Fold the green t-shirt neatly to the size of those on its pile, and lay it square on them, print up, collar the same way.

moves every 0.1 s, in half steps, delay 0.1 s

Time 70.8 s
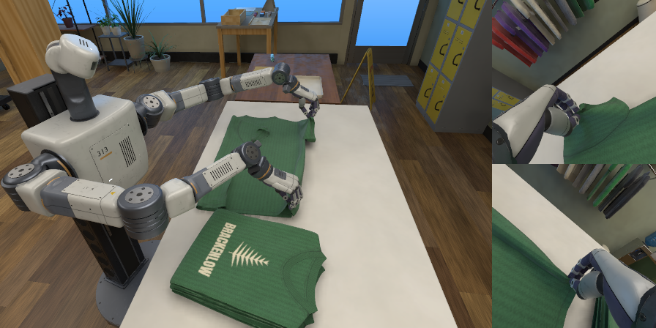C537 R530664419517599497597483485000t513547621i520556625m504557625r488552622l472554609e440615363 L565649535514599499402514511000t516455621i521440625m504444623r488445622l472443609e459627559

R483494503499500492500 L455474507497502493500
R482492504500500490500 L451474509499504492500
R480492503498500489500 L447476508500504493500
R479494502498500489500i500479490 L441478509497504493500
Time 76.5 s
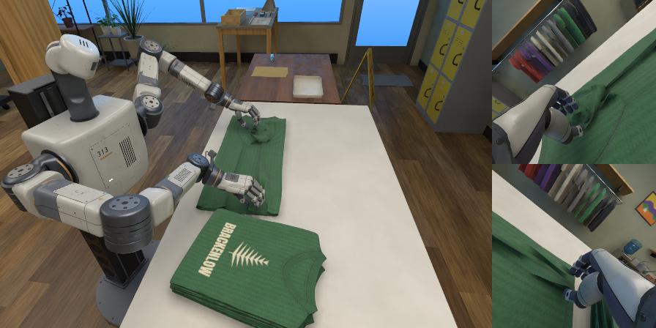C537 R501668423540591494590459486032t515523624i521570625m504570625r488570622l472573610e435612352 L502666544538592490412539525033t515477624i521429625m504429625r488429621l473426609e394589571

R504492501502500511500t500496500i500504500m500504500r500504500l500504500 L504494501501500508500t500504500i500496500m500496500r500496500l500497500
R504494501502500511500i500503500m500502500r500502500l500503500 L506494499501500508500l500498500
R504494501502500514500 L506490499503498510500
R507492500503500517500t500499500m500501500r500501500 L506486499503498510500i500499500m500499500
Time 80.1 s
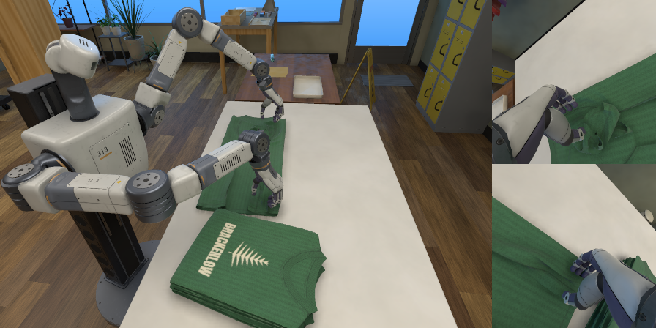C537 R509668429463593506592537486042t515518624i521576625m504576625r488576622l472578610e443613373 L522653538470595501405470502043t515483624i521424625m504424625r487423621l472421609e448553528

R479500505 L506504495500536490500i500499500m500499500r500499500
R480500503499500502500 L509504494499536492500
R480502503 L509504494497534490500t500501500i500499500m500499500r500499500l500499500e483532554
R480502503 L506506495496532492500e484534553
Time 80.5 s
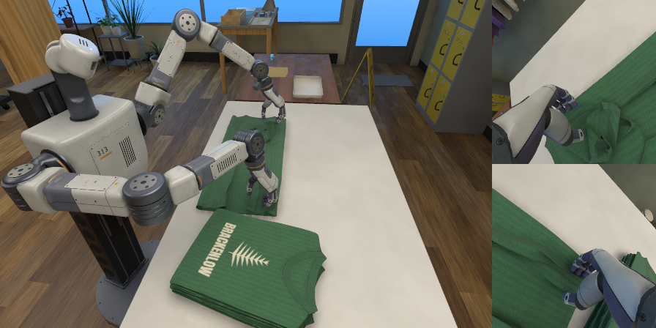C537 R505668429463593506591538486042t515518624i521576625m504576625r488576622l472578610e442612370 L524654537477597507406476525045t515483624i521423625m504423625r487422621l472420609e445556536

R479500505 L505506496497534493500r500499500e486534549
R480498503 L505506496497534493500
R479500502 L506506495496532492500i500499500
R479502502 L506508495495532494500
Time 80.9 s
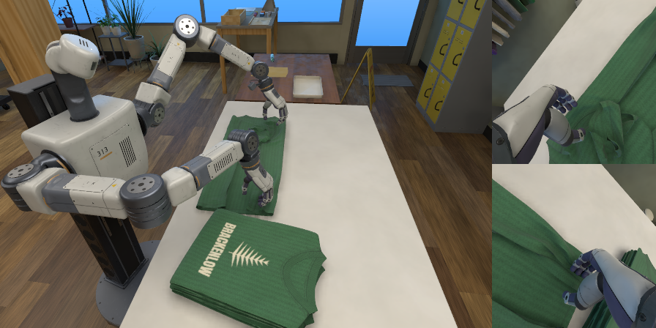C537 R501668430463593506591538486042t515518624i521576625m504576625r488576622l472578610e441612368 L525655536484598509413482547047t515484624i521422625m504422625r487422621l472420609e442563546

R480502503 L505508496496532495500t500501500m500499500r500499500l500499500
R480502503 L504508498496532495500
R480500503 L504508495496530495500
R480500503 L504508495495530496500
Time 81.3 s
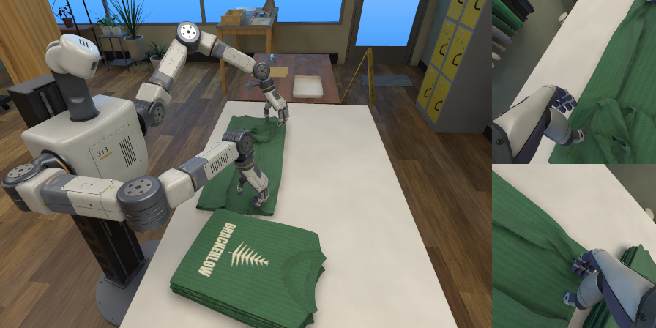C537 R497668430463593506591538486042t515518624i521576625m504576625r488576622l472578610e441612365 L527657535490599509425487565048t514485624i521422625m504421625r487421621l472419610e442571554

R480500503 L502510497495530496500t501501500i500499500
R480502503 L504510498495530496500
R480502503498498499500 L504508498495530496500m500499500r500499500l500499500
R480500503 L502510497495530496500t500501500
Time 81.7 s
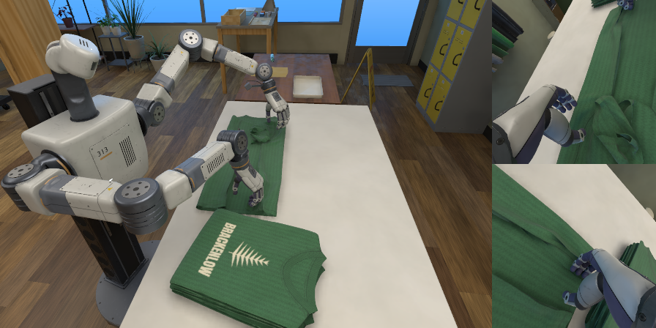C537 R493668431463593506592538486042t515518624i521576625m504576625r488576622l472578610e440612363 L527659534495600508440491579049t515485624i521421625m504421625r487421621l472419610e442579559

R480500503 L501510498495530496500
R480500503501500498500 L501512498496530499500
R480502503 L501512498496532499500i500499500
R479500502 L501512496496532499500
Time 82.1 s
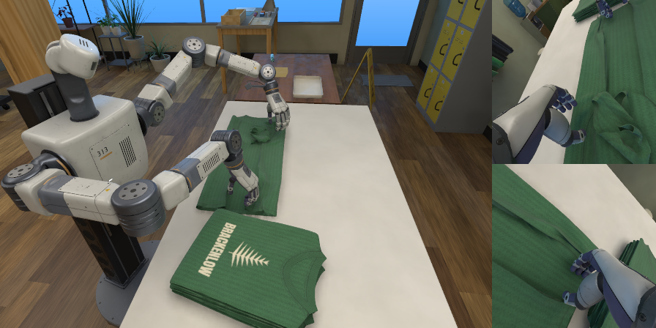C537 R489669432464593505592536486042t515518624i521576625m504576625r488576622l472578610e439611362 L528661534498600505458494590050t515486624i521421625m504420625r487420621l472418610e444587562

R478498504500500497500 L501512496496532499500
R478490504499500494500 L502514497496532499500
R476484502499500492500 L501516498496530499500t500501500m500499500r500499500l501499500
R476478502498500489500 L501516498496526499500
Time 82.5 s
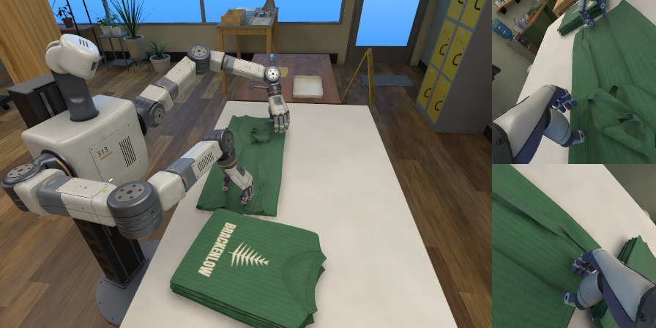C537 R485668432467594505593534486042t515518624i521576625m504576625r488576622l472578610e438610360 L528663533499600502479498598051t515486624i521420625m504420625r487420621l472418610e448594563

R474472501498500486500 L501514498498522499500
R477470501498500486500 L501514498498516499500
R480470500498498486500 L501514498500512500500
R484472501498496489500 L500514500499508502500
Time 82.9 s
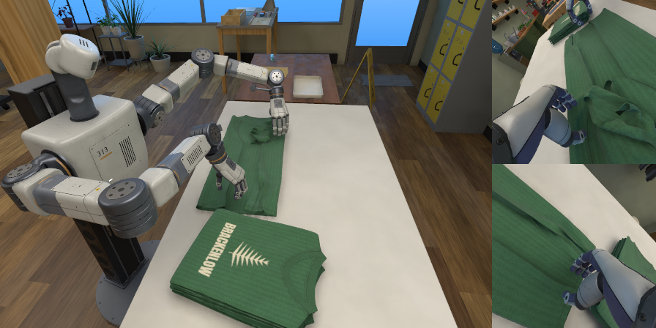C537 R480662432475597504596525486042t515518624i521576625m504576625r488576622l472578610e437606357 L528666533500600501493499600052t515487624i521420625m504420625r487419621l473417610e452598562

R487472501498494489500 L500516500500506500500
R488470499498490489500 L499516502500504500500
R490468500498488489500 L497516500500504500500
R493478500500490493500 L498510499
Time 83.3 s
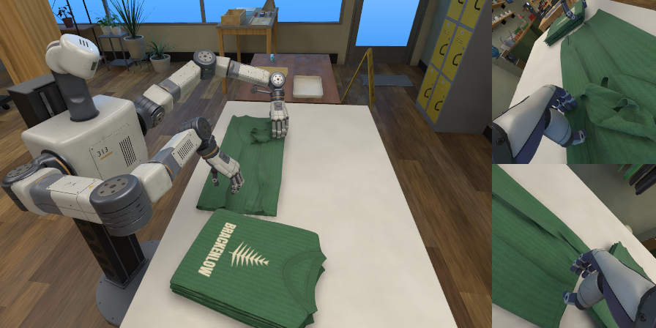C537 R478657432484599501598517490042t515518624i521576625m504576625r488576622l472578610e435602355 L528669533500600500497500600052t515487624i521420625m504419625r487419621l473417610e454599561

L500506500
hold
hold
R500500500
L494498501t500502500i500498500m500499500r500498500l500499500
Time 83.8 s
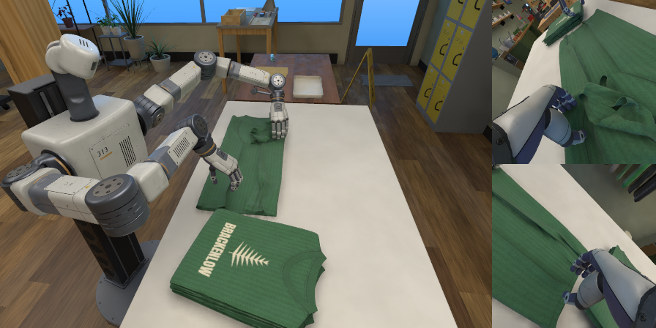C537 R478655432486599501599514494042t515518624i521576625m504576625r488576622l472578610e434600353 L528670533500600500498500600052t515487624i521420625m504419625r487419621l473417610e454600561

L484498501500498500500
L476500500t500503500i500497500m500497500r500497500l500497500e468516524
L471500499500498500500e464518526
L470500498500498500500t500503500i500497500m500497500r500497500l500497500
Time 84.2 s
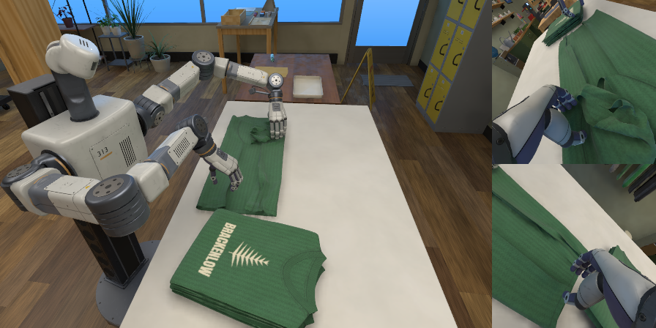C537 R478655432486599501599514494042t515518624i521576625m504576625r488576622l472578610e434600353 L526670533500600500497500600055t515489624i521418625m504418625r487417621l473415610e451601563

L470500498m500498500
L470500498500498500500t500503500i500497500m500497500r500497500l500498500
L470500498
L468500499500498500500t500503500i500497500m500497500r500497500l500497499
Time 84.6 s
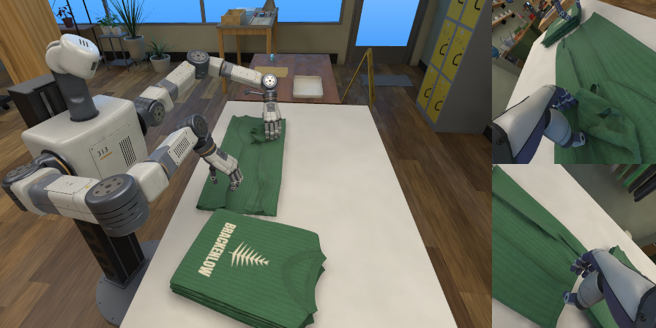C537 R478655432486599501599514493042t515518624i521576625m504576625r488576622l472578610e434600353 L520670533500600500495500600061t515491624i521415625m504415625r487414621l472412609e446600566

L470500500500498500500
L470500500500496500500t500504500i500497500m500497500r500497500l500497499
L470500500
L468500499t501504500i500496500m500496500r500497500l500496499
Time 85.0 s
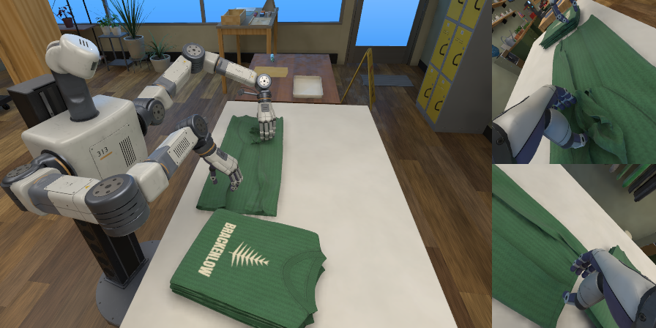C537 R478655432486599501599514493042t515518624i521576625m504576625r488576622l472578610e434600353 L514670532500600501494499600067t514494624i521412625m504412625r487411621l473410609e441593566

L470500500500498500500t501503500
L469500502t501504500i500497500m500497500r500497500l500497499
L469500502499496502500
L467500501t500504500i500497500m500497500r500497500l499496499
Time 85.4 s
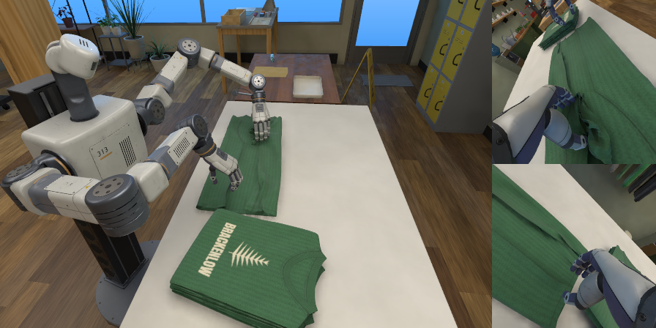C537 R478655432486599501599514493042t515518624i521576625m504576625r488576622l472578610e434600353 L508670532501600501492499600075t515498624i521408625m504408625r487408621l473407608e437588566

L468500499500496500500t500502500l500498499
L468500499t500503500i500496500m500496500r500496500l500497499
L468500499500498500500
L468500499t500503500i500497500m500497500r500496500l499496498
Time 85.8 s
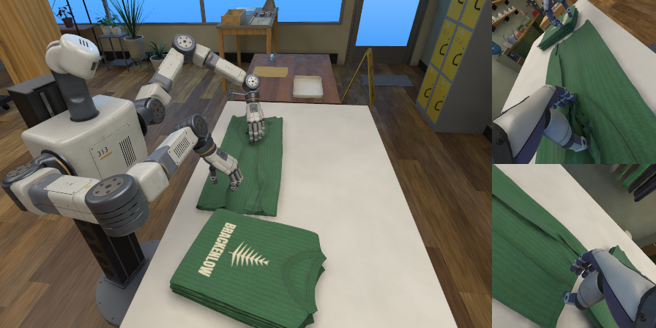C537 R478655432486599501599514493042t515518624i521576625m504576625r488576622l472578610e434600353 L501670533500600500490500599082t515502624i521405625m504405625r487404622l473405607e432583566

L469502502500498500500m500498500
L467502501t500503500i500497500m500497500r500497500l500497499
L467500501500496500500
L470500500i500498500m500498500l500498499
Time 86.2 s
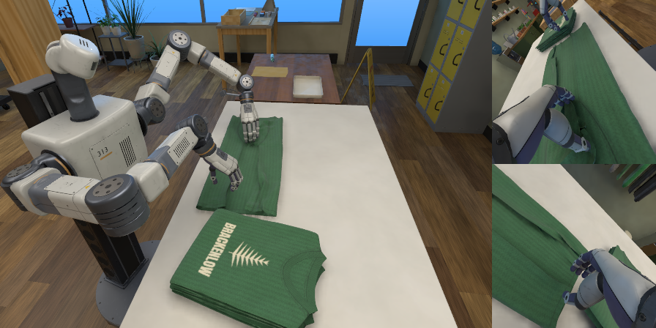C537 R478655432486599501599514493042t515518624i521576625m504576625r488576622l472578610e434600353 L495671533500600500489500599089t515506624i521401625m504401625r487400622l472401605e428580566

L473500500
L474500498
L477498498
L478494496
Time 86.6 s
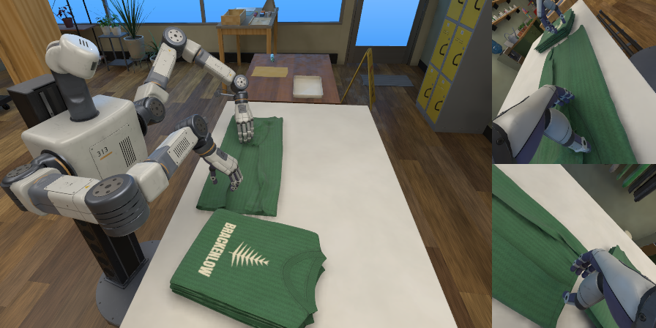C537 R478655432486599501599514493042t515518624i521576625m504576625r488576622l472578610e434600353 L489670532500600500487500599093t515507624i522399625m504400625r487399622l472400605e423577565

L481486496
L482480497e477490498
L485476497
L487472493
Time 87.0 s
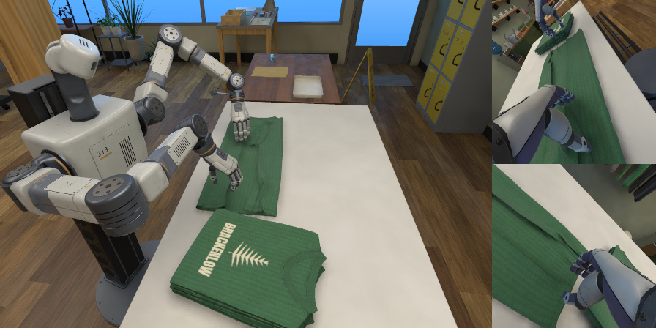C537 R478655432486599501599514493042t515518624i521576625m504576625r488576622l472578610e434600353 L486669532501600500487500599093t515507624i521399625m504400625r487399622l472400605e419575564

L494468491
L498466489
L499462487
L501456486
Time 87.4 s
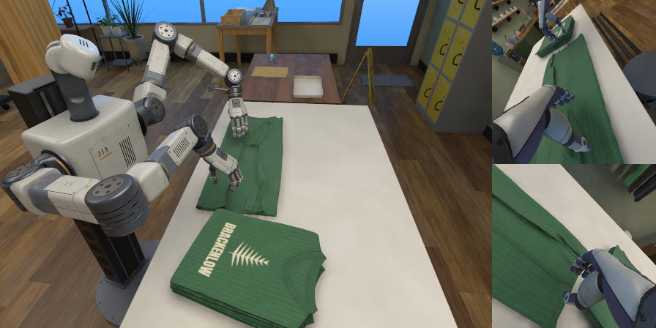C537 R478655432486599501599514493042t515518624i521576625m504576625r488576622l472578610e434600353 L484663531500600500487500599093t515507624i522399625m504400625r487399622l472400605e416572563

L503452485
L505456486
L503474492
hold
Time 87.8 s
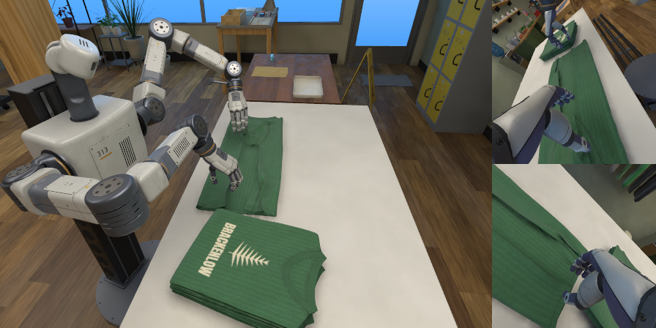C537 R478655432486599501599514493042t515518624i521576625m504576625r488576622l472578610e434600353 L484653527500600500488500599093t515507624i522399625m504400625r487399622l472400605e414568561

hold
hold
R500494500e500494500 L500494500e500496503
R500480500e500482500 L500480500e500482503
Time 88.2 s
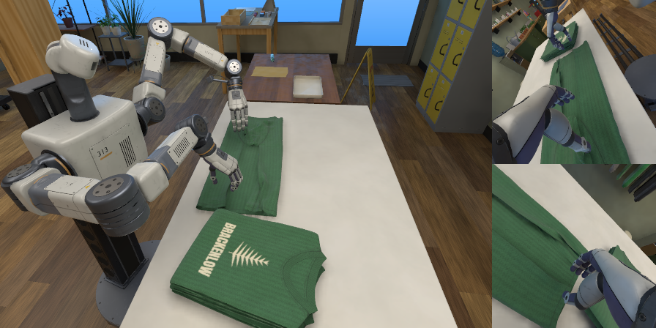C537 R478655432486599501599514493042t515518624i521576625m504576625r488576622l472578610e434600353 L484652527500600500488500599093t515507624i521399625m504400625r487399622l472400605e413567560

R500462500e500464500 L500462500e500464500
R500448500e500452500 L500448500e498454499
R500440500e499446502 L500442500e497448498
R500446500e500450500 L500446500e498450499
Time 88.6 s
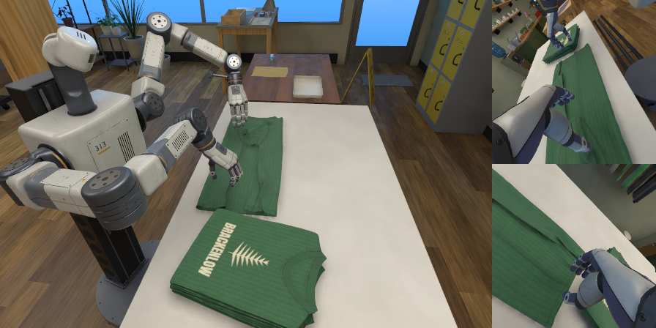C537 R478648432486599501599514493042t515518624i521576625m504576625r488576622l472578610e434594353 L484645527500600500488500599093t515507624i522399625m504400625r487399622l472400605e413561560

R500452500e500452500 L500452500e500452500
R500454500e500454500 L500454500e500452500
R500454500e500454500 L500454500e500454500
R500458500e500456500 L500458500e502456501
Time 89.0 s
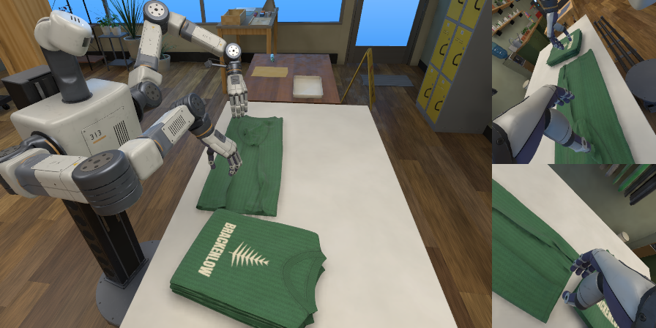C537 R478639432486599501599514493042t515518624i521576625m504576625r488576622l472578610e434584353 L485636527500600500488500599093t515507624i521399625m504400625r487399622l472400605e413552560

R500470500e502462501 L500470500e505460504
R500486500 L500486500
hold
hold
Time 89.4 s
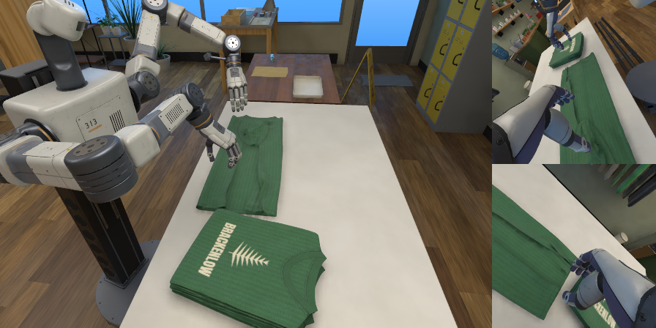C537 R478631432486599501599514494042t515518624i521576625m504576625r488576622l472578610e434577353 L484629527500600500487500599093t515507624i521399625m504400625r487399622l472400605e414544561

hold
hold
hold
hold
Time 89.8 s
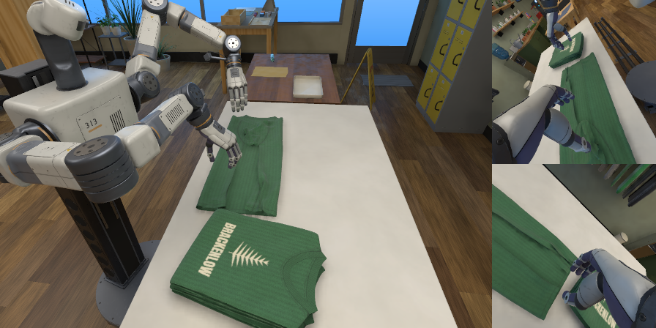C537 R478631432486599501599514494042t515518624i521576625m504576625r488576622l472578610e434577353 L484629527500600500488500599093t515507624i521399625m504400625r487399622l472400605e413544560

L503504500499500502500
L504510498496498502500e505516511
L506516495495498504500e508530520
L509522491493500503500e510542527
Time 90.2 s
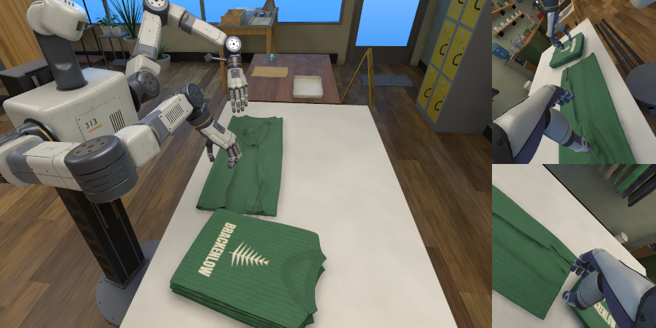C537 R478631432486599501599514493042t515518624i521576625m504576625r488576622l472578610e434577353 L485630527499600499487501599093t515507624i521399625m504400625r487399622l472400605e414545561

L512530487492500504500e518552530
L516536482491500506500e524564532
L520540475490500507500e531574532
L525544466490502507500e539582531
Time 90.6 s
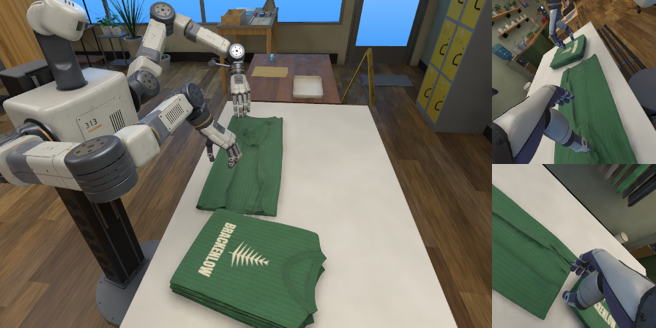C537 R478631432486599501599514493042t515518624i521576625m504576625r488576622l472578610e434577353 L487636524496600493487506599093t515507624i521399625m504400625r487399622l472400605e417555567

L530548455491504509500e547590527
L534548443491504509500e559596518
L539548429491506509500e565600510
L542544419493508507500e573600498
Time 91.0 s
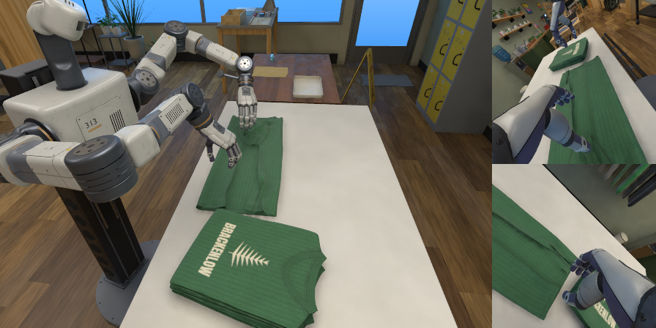C537 R478631432486599501599514493042t515518624i521576625m504576625r488576622l472578610e434577353 L492644516490599488488511599093t515507624i521399625m504400625r487399622l472400605e426573572

L545540407496510505500e582598486
L545532397498510503500
L546524385499510502500
L545514380502510501500e594568449
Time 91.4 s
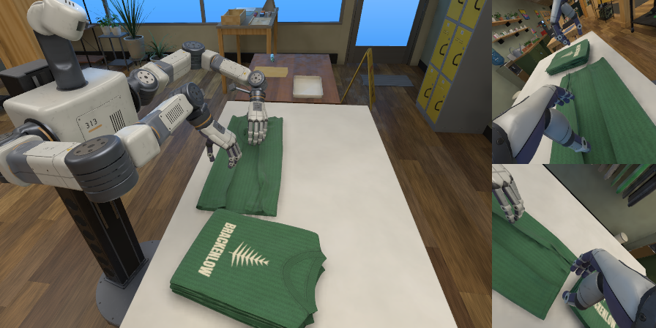C537 R478631432486599501599514493042t515518624i521576625m504576625r488576622l472578610e434577353 L501652498485598485494514599093t515507624i521399625m504400625r487399622l472400605e442592570

L543504376504512498500e593558437
L538494372506512495500e593542427
L533488373507510493500e586530422
L529478375507508490500e578520420
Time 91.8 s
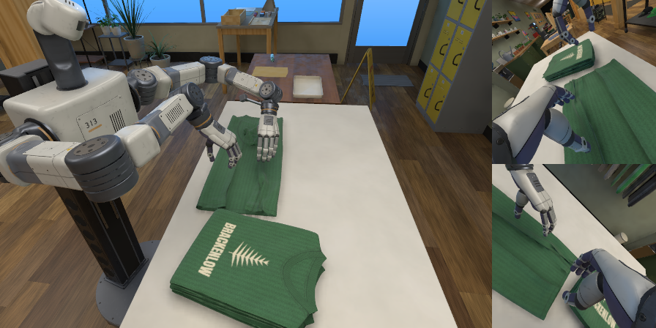C537 R478631432486599501599514493042t515518624i521576625m504576625r488576622l472578610e434577353 L509654474484598488502512599093t515507624i521399625m504400625r487399622l472400605e461604558

L523474383508508489500e570508420
L518472390507508487500e562500421
L514470402507506487500e553490427
L510470411505504489500e543488435
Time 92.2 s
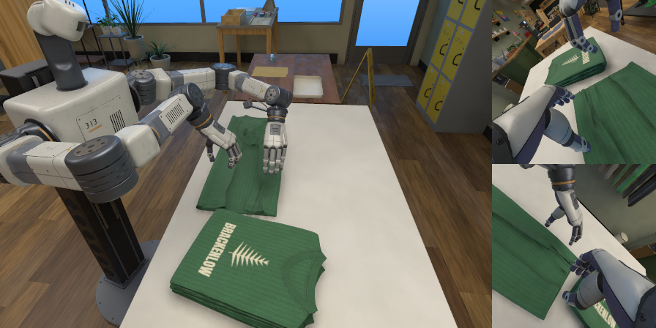C537 R478631432486599501599514493042t515518624i521576625m504576625r488576622l472578610e434577353 L515649448492600495509505599093t515507624i521399625m504400625r487399622l472400605e475606542

L505472425505504489500e534488443
L503476441504502491500
L503480455503502492500
L501486471502502494500
